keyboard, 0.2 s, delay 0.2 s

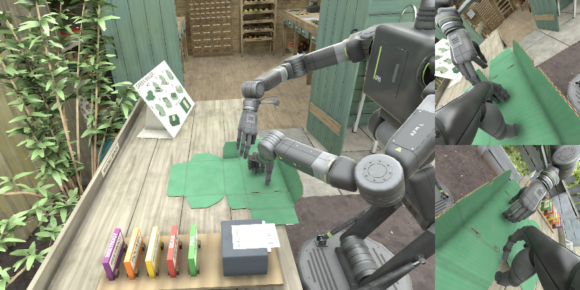R 87 603 1007, -24 96 14, -1 15 -99, 60, tips 15 6 124, 20 38 111, 4 123 122, -13 115 119, -28 95 107. L 136 642 843, -1 100 0, 17 0 -99, 61, tips 15 -11 125, 21 -86 126, 4 -87 125, -12 -88 122, -27 -90 109. Base. Camera 1519, -3 51 86, 100 5 0

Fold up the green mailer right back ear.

R> a11 r6 w4 k7 e3 l2 L> f1 s1 x2 thumb 0 3 0 index 0 -2 0 middle 0 -1 0
